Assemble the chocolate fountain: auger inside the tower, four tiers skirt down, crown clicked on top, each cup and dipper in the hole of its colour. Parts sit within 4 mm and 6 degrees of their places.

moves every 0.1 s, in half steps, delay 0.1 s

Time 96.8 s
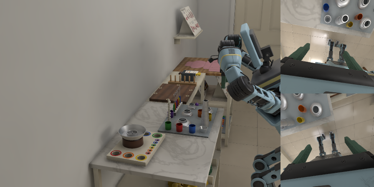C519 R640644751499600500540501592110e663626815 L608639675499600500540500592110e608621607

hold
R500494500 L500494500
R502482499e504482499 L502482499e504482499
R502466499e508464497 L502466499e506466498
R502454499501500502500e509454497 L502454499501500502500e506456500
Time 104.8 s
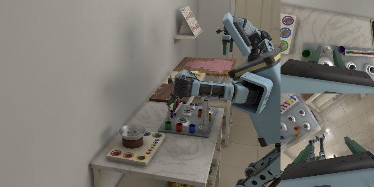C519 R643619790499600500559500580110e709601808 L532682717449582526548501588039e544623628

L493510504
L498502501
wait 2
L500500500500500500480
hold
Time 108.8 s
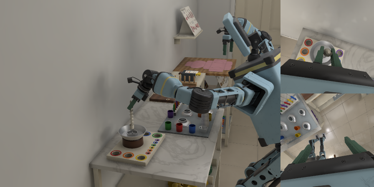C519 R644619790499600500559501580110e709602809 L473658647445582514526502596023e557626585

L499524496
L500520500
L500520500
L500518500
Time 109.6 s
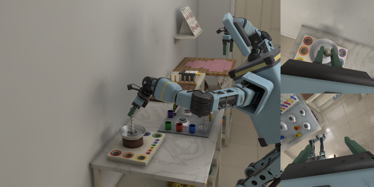C519 R644619790499600500559501580110e709602809 L473666646445582514527502596023e558628584

L500500500500500500525
hold
hold
hold
hold
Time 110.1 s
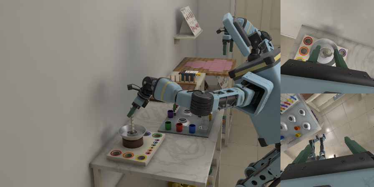C519 R644619790499600500559501580110e709602809 L473666646445582514527502596048e558628584

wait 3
L527492494
L557484490500502500500
L568484497500512500500
L566490512500522500500
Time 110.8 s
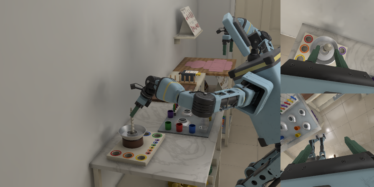C519 R643620790499600500559501580110e709602809 L479664645445582514527502596048e560629580

L564496525500530500500
L562498534502536499500
L563500536502540499500
L564500533502540499500
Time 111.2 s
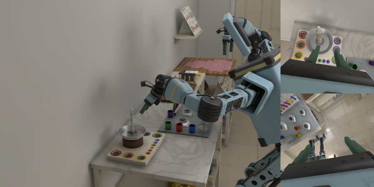C519 R643620790499600500559501580110e709602809 L493663650449582526547501588048e566632574

L564500533502538499500
L563500536502538499500
L563500536502538499500
L564500533502538499500
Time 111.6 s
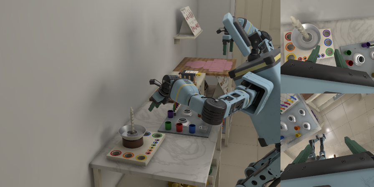C519 R644619790499600500559501580110e709602809 L505663656457582538568500574048e569633570

L564498533502540499500
L564498533502538499500
L566500533502538499500
L566500533502538499500
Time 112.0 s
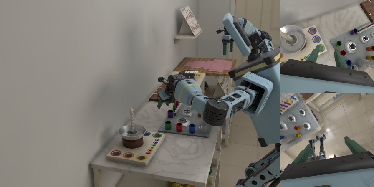C519 R644619790499600500559501580110e709602809 L520663665472581551588500548048e570634569

L563500532504538499500
L566500533504540499500
L565500531502540499500
L565500531502538499500
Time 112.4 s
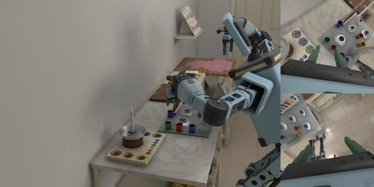C519 R644619790499600500559501580110e709602809 L535663672488580559598499521048e570634569

L565500531502538499500
Re500500500 L565498531502538499500e486486515
L567498528502538499500e484484517
L565498529502538501500e481486520
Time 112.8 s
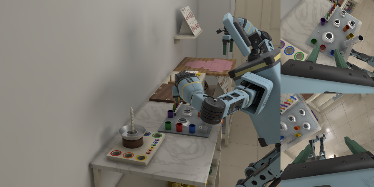C519 R644619790499600500559501580110e709602809 L549663678506580560600498492048e567632572

L565502529502538499500e478486525
L565500529502538499500
L566500527502540499500
L566500527502538499500
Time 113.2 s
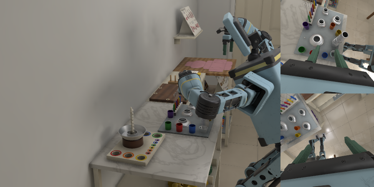C519 R644619790499600500559501580110e709602809 L563663685523579557593499464048e562629577

L562500526502536499500
L558504527502532499500
L550518529502524499500e476484545
L542528529502514499500e478492540
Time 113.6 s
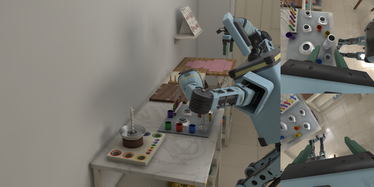C519 R644620790499600500559501580110e709602809 L577663691537578550580500440048e556626586

L522520519500506500500e486500523
L508506506e495500510
Le501496502
hold
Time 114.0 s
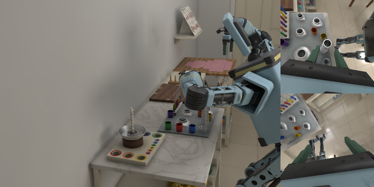C519 R644619790499600500559501580110e709602809 L583667695541578547576500435048e553625592

hold
L508518512
L516536525
L521542529
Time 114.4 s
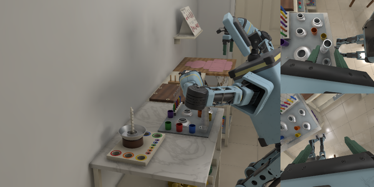C519 R644619790499600500559501580110e709602809 L583668696540578547576500435048e553625593

L520536527502500499500
L518526520
L512518513
hold
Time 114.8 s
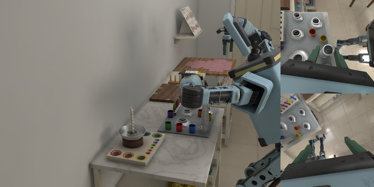C519 R644619790499600500559501580110e709602809 L587676701541578548576500435048e549626600

L501502502
hold
hold
L500500500500500500479
hold
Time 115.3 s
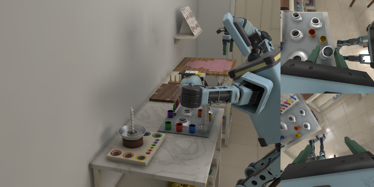C519 R644619790499600500559501580110e709602809 L588677702541578548576500435048e549626601

hold
hold
hold
hold
L500500500500500500490
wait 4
L495472497498498501500
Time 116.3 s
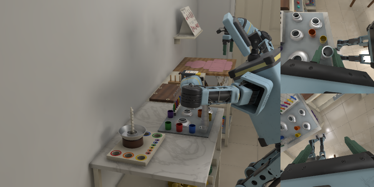C519 R644619790499600500559501580110e709602809 L588677702541578548576501435032e549626601

L486446494498494501500
L458438483500482500500e521484456
L431442470502472499500e532494437
L414446463502466499500e537500433
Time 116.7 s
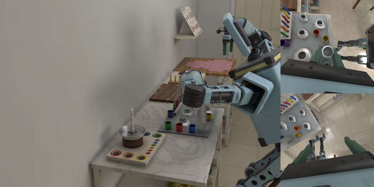C519 R644620790499600500559501580110e709602809 L582667700536578551582500442032e551624597

L409450460500464500500
L407452460500464500500
L407450460501462502500
L407450460501462502500
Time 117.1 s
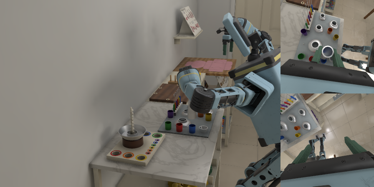C519 R644619790499600500559501580110e709602809 L562656691521578559594500466032e558625583

L407450458500462500500
L405452459500464500500
L405452459501464502500
L407450458501462502500
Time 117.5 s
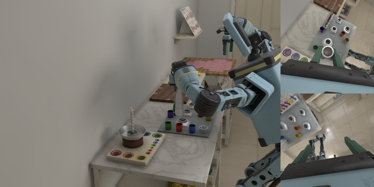C519 R644619790499600500559501580110e709602809 L542645681504578562600500493032e563626578

L407448458501462502500
L404450457500462500500
L407452458500464500500
L407452458501464502500
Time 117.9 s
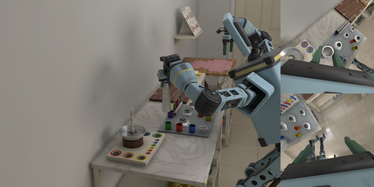C519 R644619790499600500559501580110e709602809 L521635672487578561598500521032e563625577

L406448457501462502500
L406448457501462502500
L406450457501462502500
L406452457500462500500
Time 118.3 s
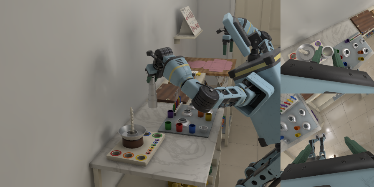C519 R644619790499600500559501580110e709602809 L501624662470578555588501547032e561622580

L406452457500464500500
L410456457499464502500
L417466459499466502500
L436488467501474502500
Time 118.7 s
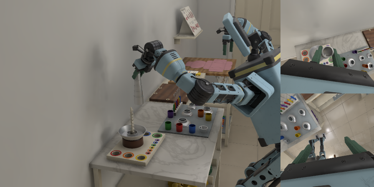C519 R643619790499600500559501580110e709602809 L482615652456578545572501569032e557616588

L458512477501484502500
L478514488501492502500
hold
hold
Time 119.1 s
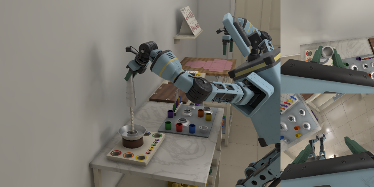C519 R643619790499600500559501580110e709602809 L474616647451578540564501576032e556615591

hold
hold
L499516498498500501500e502500493
L497530497e506508486
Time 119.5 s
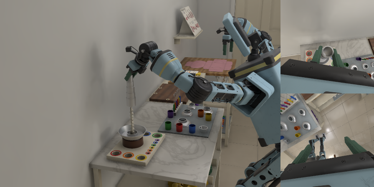C519 R643619790499600500559501580110e709602809 L474616648451578540564501576032e556615591

L499538496
L499540498
L499544498
L500550500
